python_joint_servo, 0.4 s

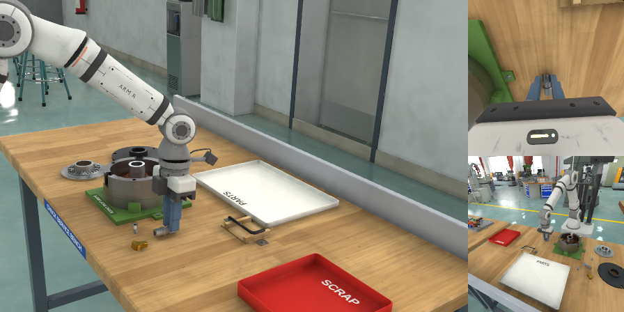R joints 12 23 106 -2 55 -16, 535 -111 26, -7 -1 -100, 8 -100 1, 20. Torso joints 347. Camera 98 -1075 580, 49 80 -35, 86 -51 4
arm.servo_j([0.217, 0.398, 1.850, -0.032, 0.960, -0.276])
arm.gripper.move(0.020)
torso.move(0.347)

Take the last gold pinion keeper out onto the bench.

arm.servo_j([0.121, 0.303, 1.810, -0.044, 1.055, -0.791])
arm.gripper.move(0.019)
